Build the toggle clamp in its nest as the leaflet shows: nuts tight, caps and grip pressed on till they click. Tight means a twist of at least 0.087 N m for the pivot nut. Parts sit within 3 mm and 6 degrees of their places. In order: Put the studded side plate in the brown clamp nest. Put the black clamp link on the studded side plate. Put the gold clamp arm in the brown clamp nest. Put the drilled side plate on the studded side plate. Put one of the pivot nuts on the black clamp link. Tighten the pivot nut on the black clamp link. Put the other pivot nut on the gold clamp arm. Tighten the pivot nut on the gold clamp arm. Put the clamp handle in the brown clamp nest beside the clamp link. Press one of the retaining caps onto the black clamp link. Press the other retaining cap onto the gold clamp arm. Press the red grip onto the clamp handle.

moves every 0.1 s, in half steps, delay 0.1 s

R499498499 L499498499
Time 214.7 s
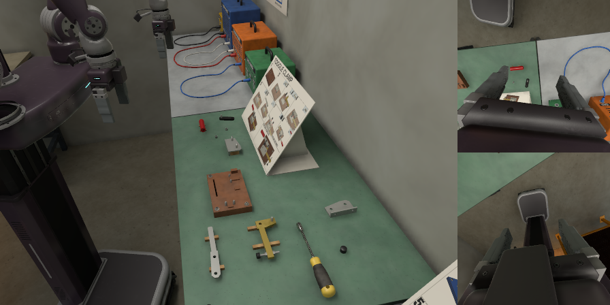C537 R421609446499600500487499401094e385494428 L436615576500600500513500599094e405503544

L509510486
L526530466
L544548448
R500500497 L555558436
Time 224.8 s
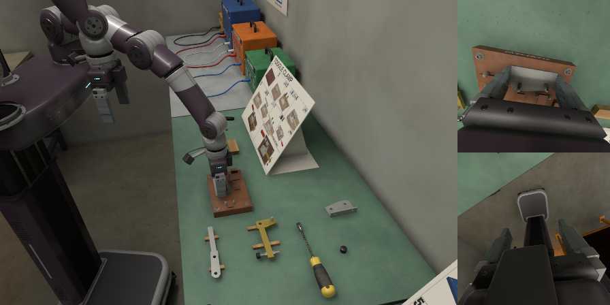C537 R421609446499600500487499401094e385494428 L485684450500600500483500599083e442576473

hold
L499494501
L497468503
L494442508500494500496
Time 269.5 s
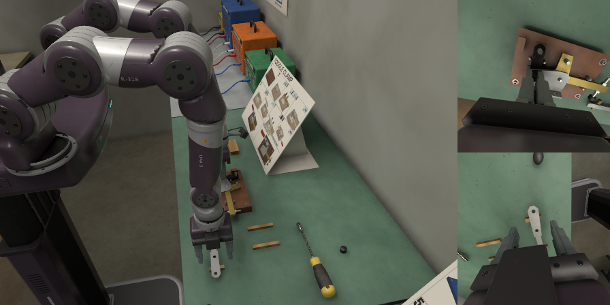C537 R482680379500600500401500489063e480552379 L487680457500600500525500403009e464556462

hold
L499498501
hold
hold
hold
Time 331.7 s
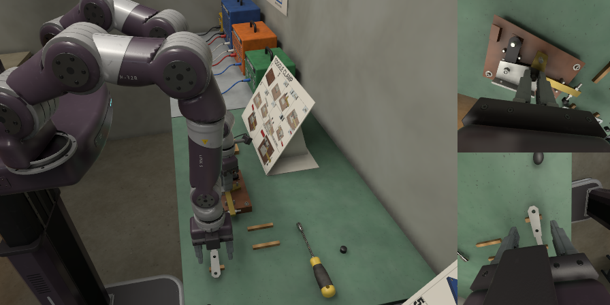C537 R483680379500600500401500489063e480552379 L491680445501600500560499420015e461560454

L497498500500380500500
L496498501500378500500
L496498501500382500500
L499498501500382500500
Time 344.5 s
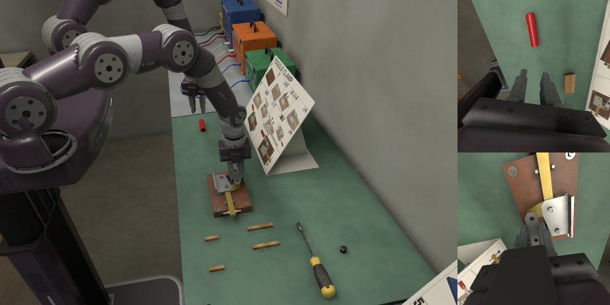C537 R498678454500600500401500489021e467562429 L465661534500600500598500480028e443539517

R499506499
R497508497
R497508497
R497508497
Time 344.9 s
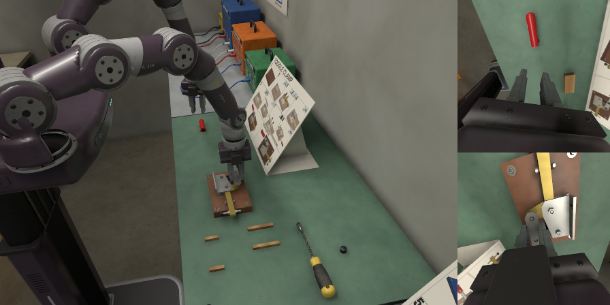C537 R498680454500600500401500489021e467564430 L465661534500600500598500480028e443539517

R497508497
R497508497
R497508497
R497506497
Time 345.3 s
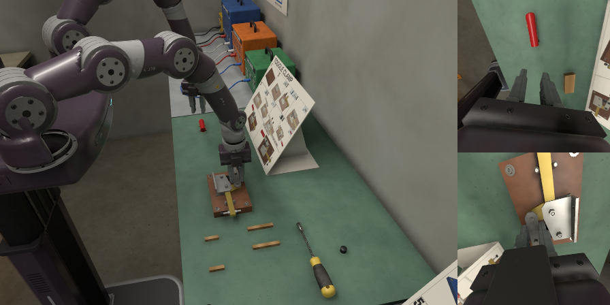C537 R498682454500600500401500489021e467566430 L465661534500600500598500480028e443539517

hold
hold
R499498499
hold
hold
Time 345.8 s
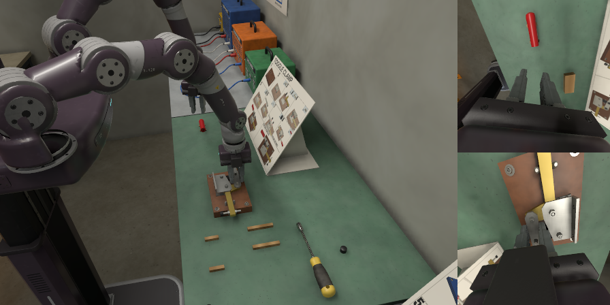C537 R498682454500600500401500489021e467566430 L465661534500600500598500480028e443539517

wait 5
R497498497500500500510
R497498497500500500509
hold
hold
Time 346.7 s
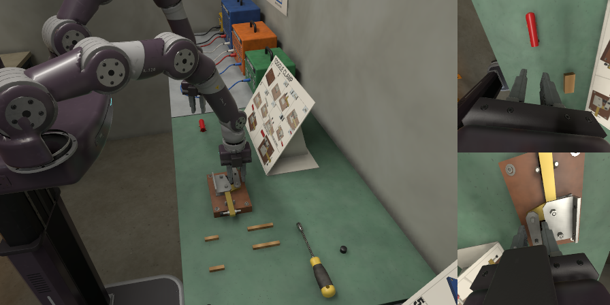C537 R498682454500600500401500489030e467566430 L465661534500600500598500480028e443539517

R496492496
R494466492
R493444479500492500504
R487450442500460500500
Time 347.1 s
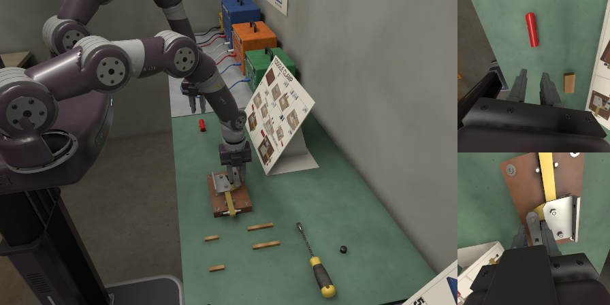C537 R498678453500600500401501488030e467559429 L465661534500600500598500480028e443539517

R482476408499428501505
R482492391499414501500
R482498385497412500500
R478500384497412500500
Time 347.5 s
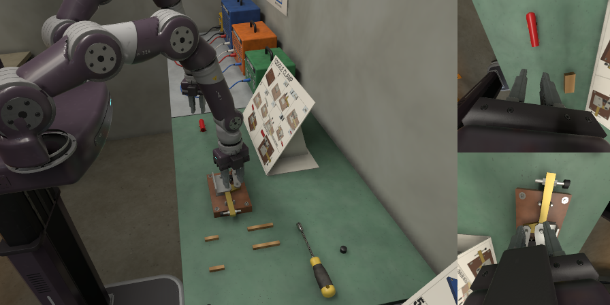C537 R495673435500600501419501442037e472550419 L465661534500600500598500480028e443539517

R476500385497414500505
R479498385499414499500
R479498385499416499503
R478500384497422500500
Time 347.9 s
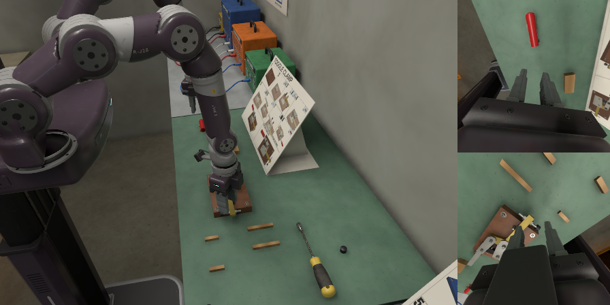C537 R490673412500600501468501405045e476547404 L465661534500600500598500480028e443539517

R478500384499436501503
R479500385499464501500
R483500384500486500503
R483498384
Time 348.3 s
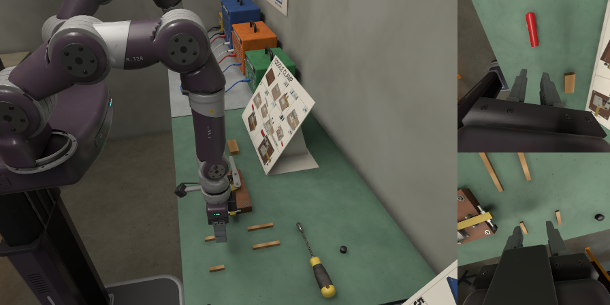C537 R485674388500600501505501400051e479546384 L465661534500600500598500480028e443539517

R483498384497500500503
R482498385
R483500387
R486504398
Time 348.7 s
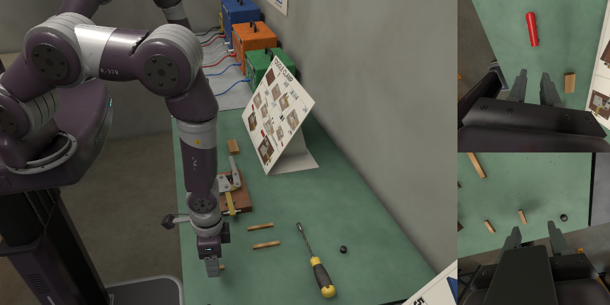C537 R481674365500600501506501400054e474547363 L465661534500600500598500480028e443539517

R490514419
R497530452
R503538480499500501503
R503524494
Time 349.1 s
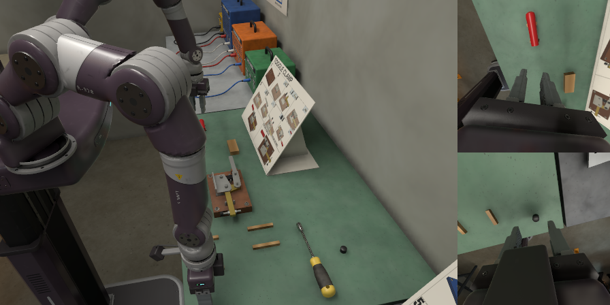C537 R479679352500600501505501400054e472553354 L465661534500600500598500480028e443539517

Re472512511
Re473504510
Re476504510
Re477504508
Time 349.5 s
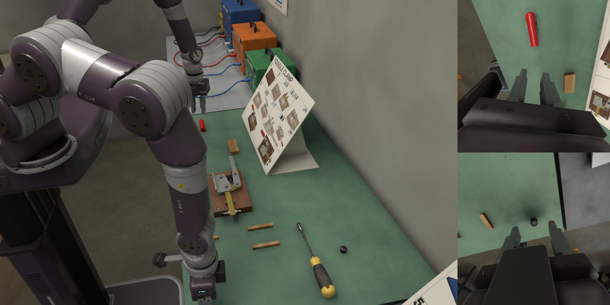C537 R479681352500600500505500400057e471554354 L465661534500600500598500480028e443539517

Re477504508
Re477504508
Re477504508
Re477504508
Re477504508
Re477504508
R499498499e477504508
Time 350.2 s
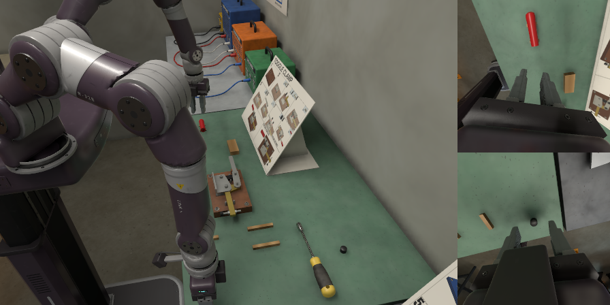C537 R479681352500600500505500400057e471554354 L465661534500600500598500480028e443539517

Re477506508
Re483504506
R499498499501500499500e487504501 Le501500501
Re490504501
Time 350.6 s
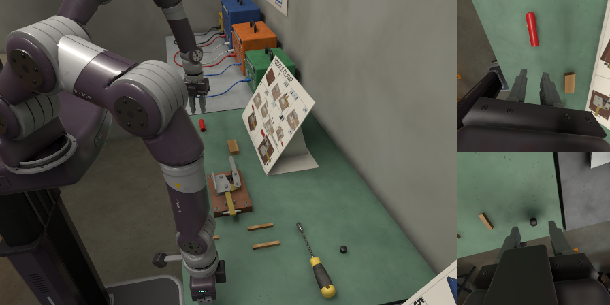C537 R479681351500600500505500400057e469554355 L465661534500600500598500480028e443539517

hold
hold
R500502500501500499479
R496514501
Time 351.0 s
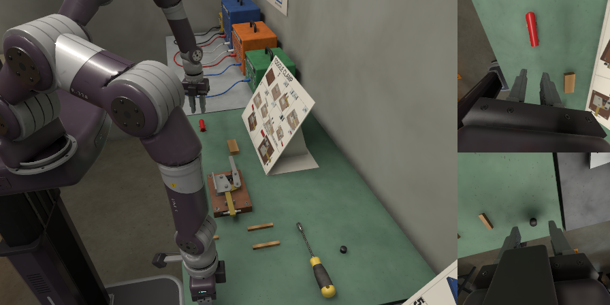C537 R479681351500600500505500400039e469554355 L465661534500600500598500480028e443539517

R494528503
R494532503e494534503 Le501500501
R497526500
R497518500
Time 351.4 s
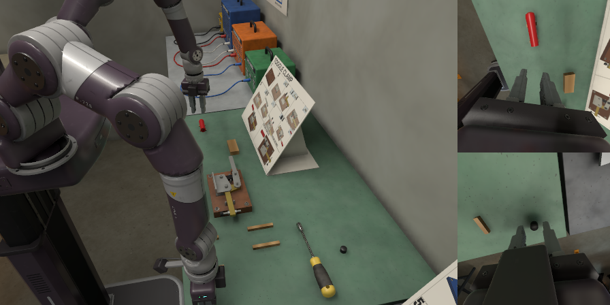C537 R479687352500600500505500400036e468560355 L465661534500600500598500480028e443539517

R497512500
R499510499
R499506499
R499504499
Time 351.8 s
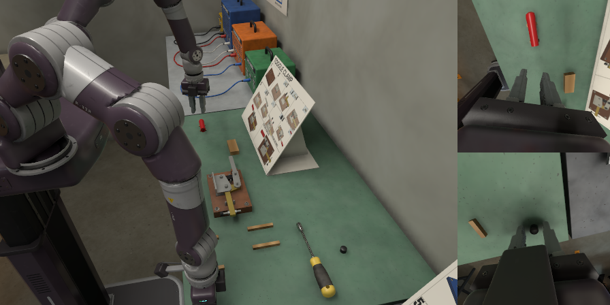C537 R479690352500600500505500400036e467563355 L465661534500600500598500480028e443539517

R500502500
hold
hold
R497500500500500500464
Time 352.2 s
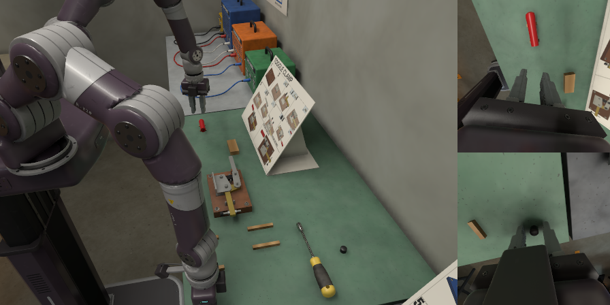C537 R479690352500600500505500400036e467563355 L465661534500600500598500480028e443539517

hold
hold
hold
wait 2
R497466500e508468497 Le499500499
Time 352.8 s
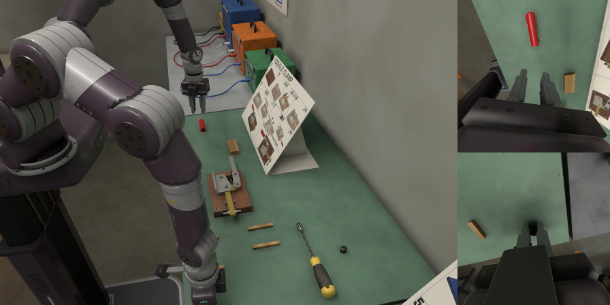C537 R479690352500600500505500400016e468564355 L465661534500600500598500480028e443539517

R497436503e507436501 Le497502497
R494418520
R490422544
R486448574
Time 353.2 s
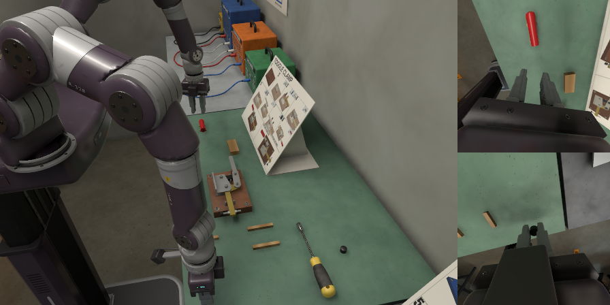C537 R478676356501600500505500400016e468549359 L465661534500600500598500480028e443539517

R483478596
R481494609
R484498609
R484498609
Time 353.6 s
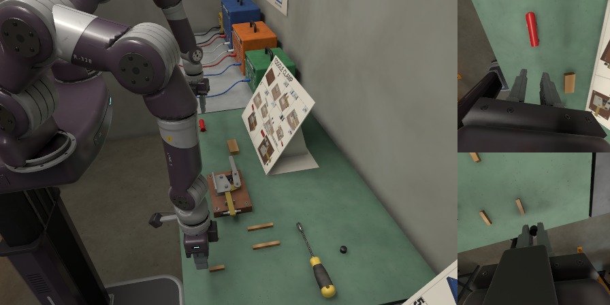C537 R475673377500600499505499400016e467546377 L465661534500600500598500480028e443539517

R483498610
R483496610
R483498610
R484498609504500501500
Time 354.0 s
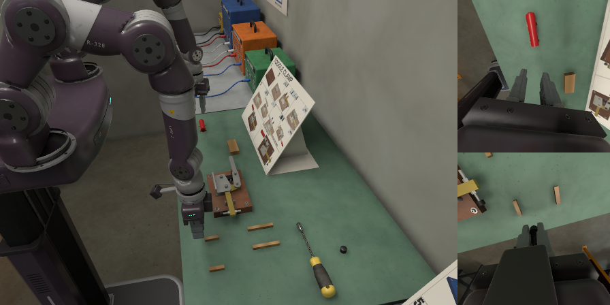C537 R471673399501600498505498400016e464546398 L465661534500600500598500480028e443539517

R484498609
R484496612
R481496609
R483496610
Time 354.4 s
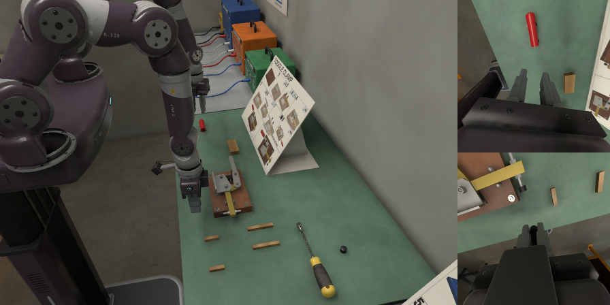C537 R467673421500600499505499400016e461546417 L465661534500600500598500480028e443539517

R483498610
R481498609503502500500
R483498607
R483496610
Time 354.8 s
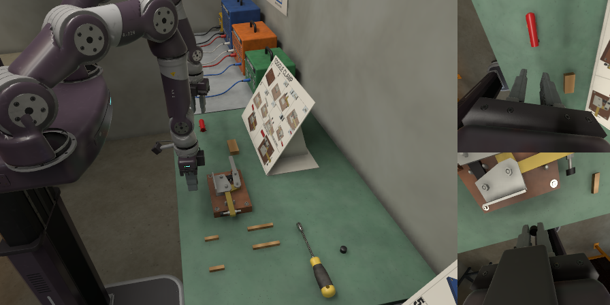C537 R463673446501600500504500400016e457546437 L465661534500600500598500480028e443539516

R483496607501502501500e421532503
R488496602
R490492589
R491488571
